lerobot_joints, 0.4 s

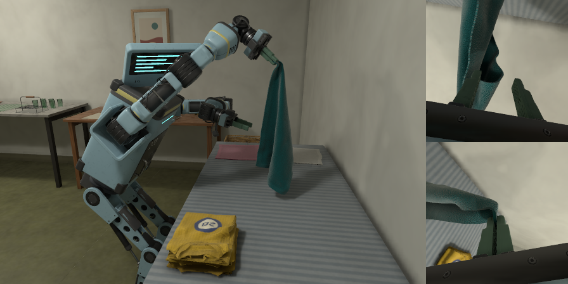R joints 162 -4 -90 40 69 -101 -28, 642 -92 1349, 68 -39 -62, 54 -30 79, 3. L joints 118 23 -84 127 -164 92 85, 542 6 1062, 94 -21 -26, 22 98 0, 50. Torso joints 365. Base. Camera 609 -1327 1388, -16 94 -29, 99 16 -1
{"right_j1.pos": 161.7, "right_j2.pos": -3.6, "right_j3.pos": -89.9, "right_j4.pos": 39.9, "right_j5.pos": 68.9, "right_j6.pos": -101.3, "right_j7.pos": -28.4, "right_grip.pos": 3, "left_j1.pos": 118.0, "left_j2.pos": 23.0, "left_j3.pos": -84.2, "left_j4.pos": 126.7, "left_j5.pos": -163.7, "left_j6.pos": 92.2, "left_j7.pos": 85.3, "left_grip.pos": 45, "t1.pos": 365.2, "forward.pos": 0.0, "left.pos": 0.0, "turn_left.pos": 0.0}

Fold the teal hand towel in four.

{"right_j1.pos": 161.9, "right_j2.pos": -3.7, "right_j3.pos": -89.9, "right_j4.pos": 39.6, "right_j5.pos": 68.9, "right_j6.pos": -101.3, "right_j7.pos": -28.5, "right_grip.pos": 0, "left_j1.pos": 119.3, "left_j2.pos": 18.2, "left_j3.pos": -93.4, "left_j4.pos": 123.5, "left_j5.pos": -163.9, "left_j6.pos": 93.7, "left_j7.pos": 93.8, "left_grip.pos": 45, "t1.pos": 363.9, "forward.pos": 0.1, "left.pos": -0.2, "turn_left.pos": 0.0}
